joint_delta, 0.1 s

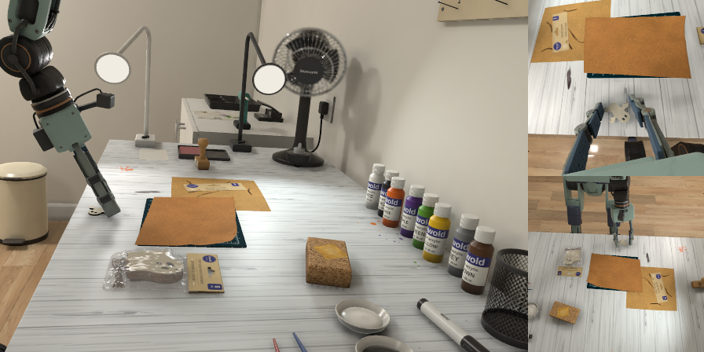R joints -10 45 28 146 38 -42 156, 356 186 24, 44 10 -89, 23 -97 0, 56. Torso joints 347. Camera 442 -683 322, 22 94 -26, 97 -20 10

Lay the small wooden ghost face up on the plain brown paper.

R500501500500499500500492
